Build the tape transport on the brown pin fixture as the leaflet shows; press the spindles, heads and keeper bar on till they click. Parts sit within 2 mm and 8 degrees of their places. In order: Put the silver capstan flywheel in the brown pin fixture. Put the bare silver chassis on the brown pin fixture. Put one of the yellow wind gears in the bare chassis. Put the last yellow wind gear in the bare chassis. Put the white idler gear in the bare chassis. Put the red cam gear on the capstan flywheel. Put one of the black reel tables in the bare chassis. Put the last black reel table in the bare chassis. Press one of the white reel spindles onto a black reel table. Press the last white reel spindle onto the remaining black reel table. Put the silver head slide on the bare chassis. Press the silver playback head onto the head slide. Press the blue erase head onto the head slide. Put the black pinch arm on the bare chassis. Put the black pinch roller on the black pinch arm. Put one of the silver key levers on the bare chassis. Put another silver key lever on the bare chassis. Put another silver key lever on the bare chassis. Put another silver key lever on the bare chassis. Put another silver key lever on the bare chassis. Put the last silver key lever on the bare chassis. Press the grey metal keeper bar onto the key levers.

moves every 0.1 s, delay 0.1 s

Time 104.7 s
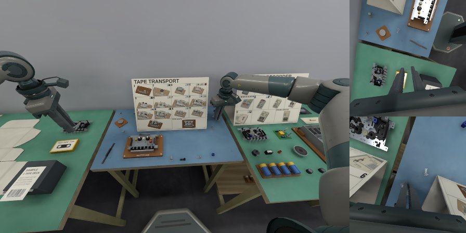C543 R567635382500600500403500474002e624550320 L386598333500600500544500410023e338528263

hold
R501500500
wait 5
R501488499
R501476499
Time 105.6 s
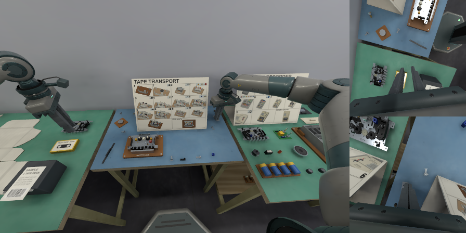C543 R568635382500600500403500474001e624550320 L386598333500600500544500410023e338528263

R499463495
R497459488
R490467471e508481492
R482478454
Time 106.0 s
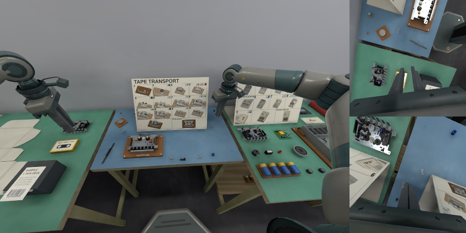C543 R566622379500600501403500474001e626543318 L386598333500600500544500410023e338527262

R473490442499505500500
R464496439499511500500
R452498447499520500500
R442499457499528501500 L500499499
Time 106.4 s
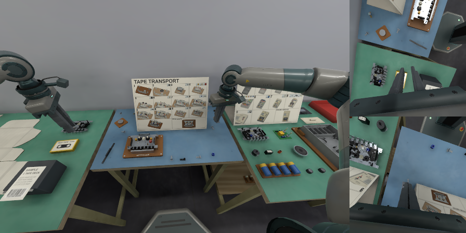C543 R557619362500600501402501482001e628541316 L386597333500600500544500410023e338527263

R435500467499535501500e461496529
R432500471499539501500e450495533
R430499473499541500500e444493534
R430499474500542501500e442494531
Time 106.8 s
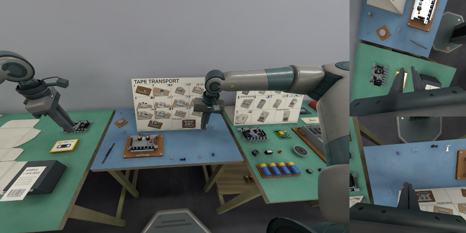C543 R531619350501600500404501529001e612539327 L386598333500600500544500410023e338527262

R430499475500541501500e437495529
R431499475500541501500
R431498475500541501500
R432499474500542501500
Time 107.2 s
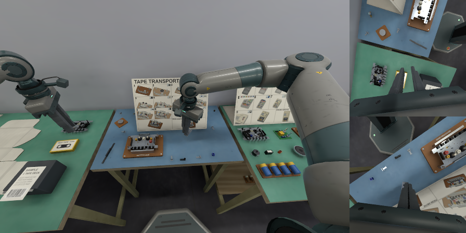C543 R507619342501600500430500571001e590537337 L386598333500600500544500410023e338527262

R432499475500542501500
R431499476500541501500e429498511
R430499479500538501500e427495506
R430499483501534501500e427497502
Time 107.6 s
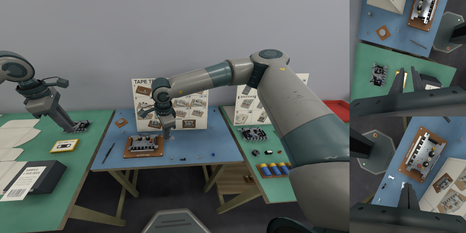C543 R482619334501600500472500596001e565536342 L386598333500600500544500410023e338527262

R432499493501524501500e430501498
R436499502501514501500
R448501508500506501500
R462504508
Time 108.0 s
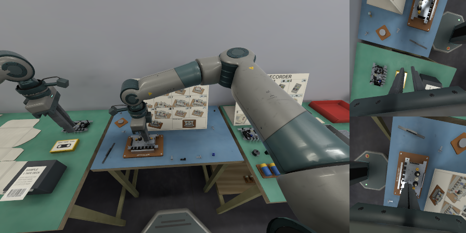C543 R460619334501600500494500600001e543536341 L386598333500600500544500410023e339527263

R479509506
R491513503501500501500
R499510501
hold
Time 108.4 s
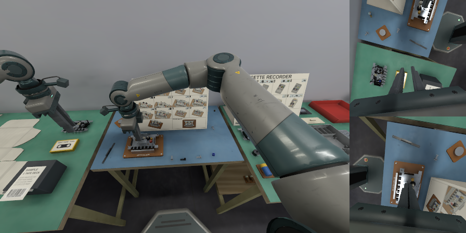C543 R454622335500600500495500600001e537538341 L386597333500600500544500410023e339527263

R501501499
hold
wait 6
R502498500
hold
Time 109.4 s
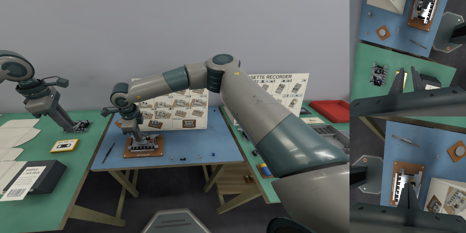C543 R454623335500600500495500600001e537539341 L386597333500600500544500410023e339527263

hold
R501499499
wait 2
R500500499
R498501498
R497502498
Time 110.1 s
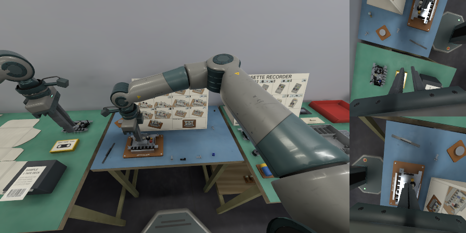C543 R454623335500600500495500600001e537539341 L386597333500600500544500410023e339527263

R498503498
R500504499
R501505499
R501504499
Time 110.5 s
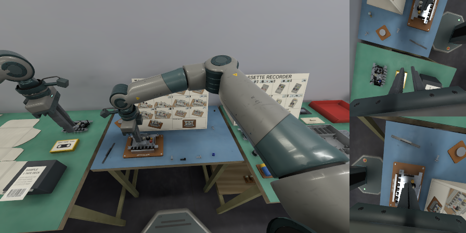C543 R453625335500600500495500600001e536540341 L386597333500600500544500410023e339527263

hold
hold
hold
R501499499500500500510
R501499499500500500506
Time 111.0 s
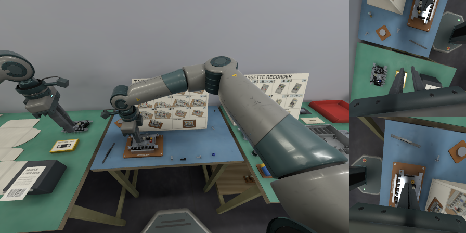C543 R453626335500600500495500600001e536541341 L386597333500600500544500410023e339527263

hold
hold
hold
hold
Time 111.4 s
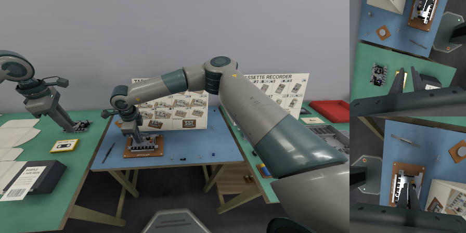C543 R453626335500600500495500600005e536541341 L386597333500600500544500410023e339527263

R503487499 L508502509502500498500
R508476498500501500504 L515505520503500496500
R527474496500502500500 L525510535504500492500
R548482493500503500504 L532513545506500489500e513499532
R566491491500504500500 L539516554507501487500e515501537
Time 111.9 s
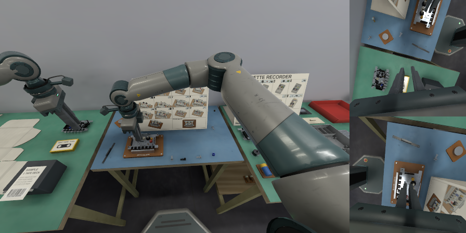C543 R458619334500600500496500600011e544536341 L392600341506600502544499410023e342527270

R574496489500505500500 L542517558508500487500e517506540
R577499488499505500500 L542517560508500486500e518511541
R577500487499505500505 L542518560508500486500e519514540
R577499487499505500500 L541517561509500485500e521515540
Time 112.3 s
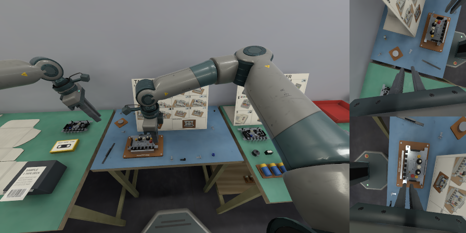C543 R482618331499600501502499600016e569534341 L405607361522597510544499410023e348529284

R578499488499505499503 L542517560509500485500e522520540
R578500488499505499500 L542516560509500485500
R578500488499505499503 L541516560509499486500
R578500487500505499500e578500469 L539518557508499487500
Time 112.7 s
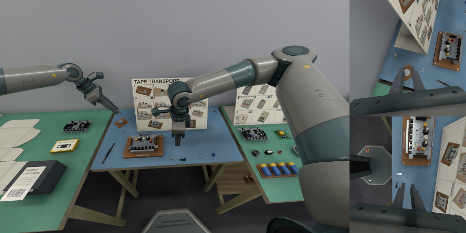C543 R509618326499600500508500600022e595534335 L420613382539590518543499410023e356537297

R577500488500505499500 L535519551507499488500
R573503488500504499500 L526522538506500491500
R566506489499504499500 L516524524505500494500
R549514491499503499500 L508524511
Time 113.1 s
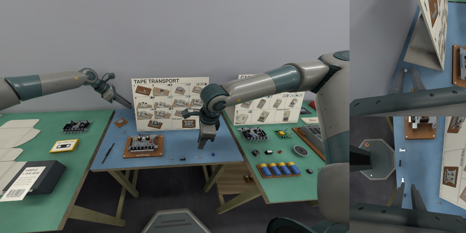C543 R534618322499600501513499599022e621535320 L431620398550583523543499410023e363546306

R532520494499502499503e527515481 L503522504
R515524496e510514494 L500520501
R506523499 L499518500
R501522499 L500512499
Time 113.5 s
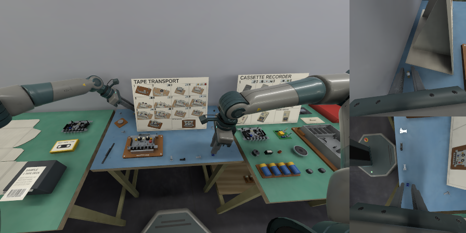C543 R545626320500600500515500599025e628541316 L432628400551582525543500410023e364552308

R500519499
R500513498
hold
hold
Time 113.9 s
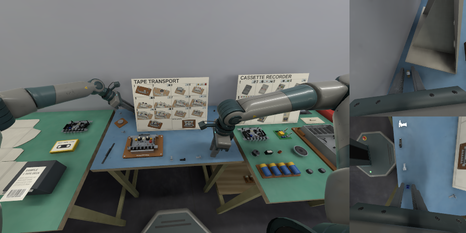C543 R545632320500600500515500599025e627544316 L432630400551582525543500410023e364552308

hold
hold
L500499499
hold
L499499499
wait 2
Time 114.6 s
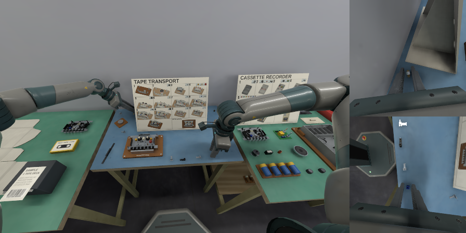C543 R545632320500600500515500599025e627544316 L432631400551582525543500410023e364552308

hold
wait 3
L501504499500499500500
L501508499500499500495
L501511499
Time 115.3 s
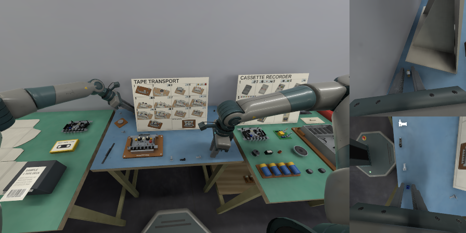C543 R545632320500600500515500599025e627544316 L432632400551582525544500410018e364553308

L501510500
hold
hold
L500499499
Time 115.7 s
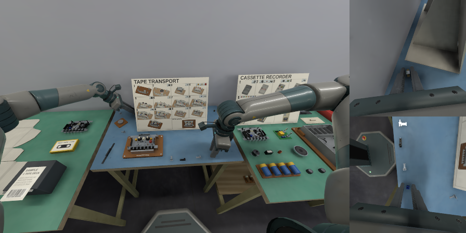C543 R545632320500600500515500599025e627544316 L432635400551582525544500410018e365555308

L500499499500500500482
hold
hold
hold
hold
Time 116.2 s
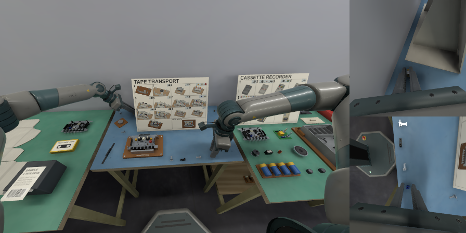C543 R545632320500600500515500599025e627544316 L432635400551582525544500410011e365555308

hold
L500488498
L500476496e498487499
L498467485e489480489
L496468470e481477480
L492478451e471481468
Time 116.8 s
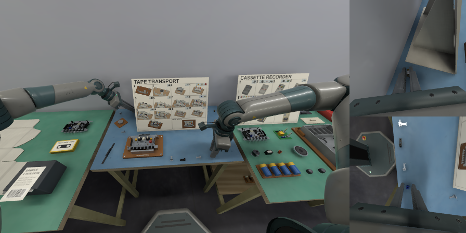C544 R545632320500600500515500599025e627544316 L432629399551582526544500410011e363551306

R499499499 L490489437
L489496429
L490498426
L490499425
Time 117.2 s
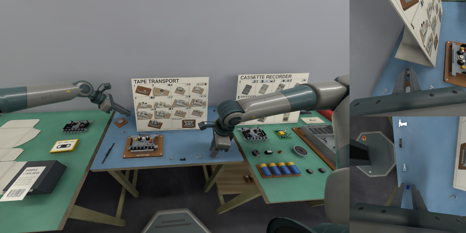C543 R545632320500600500515500599025e627544317 L428623377551582526545501411011e348544288

L490500428e472500448
L492507437e477503454
L494512449e485506466
L496518467
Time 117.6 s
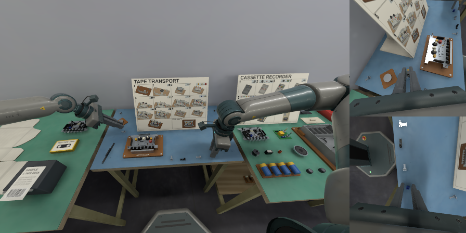C543 R545632321500600500515500599025e627544317 L424624354551582526545501411011e339545271

L498521483
L500520494
L501519497
L501513499
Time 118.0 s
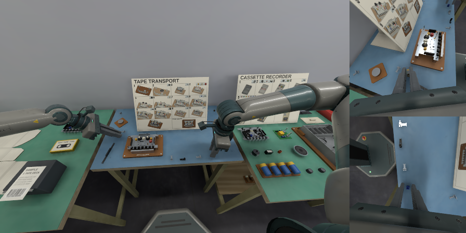C543 R545632321500600500515500599025e627544317 L423631348551582525544500410011e338548269

L501509499
hold
hold
hold
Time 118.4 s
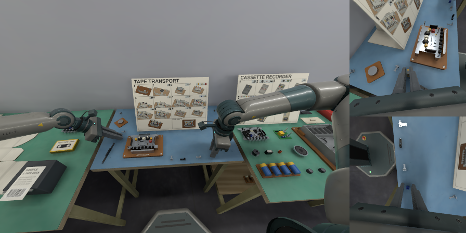C543 R545632321500600500515500599025e627544317 L423634348551582525544500410011e338548270

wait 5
L501499499500500500510
L501499499500500500509
hold
hold
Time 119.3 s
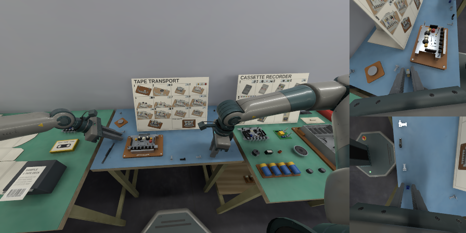C543 R545632321500600500515500599025e627544317 L424634348551582525544500410020e338548270

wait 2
L501488499
L501477500
L500465500500496501500
L500462500498491503500e499482496
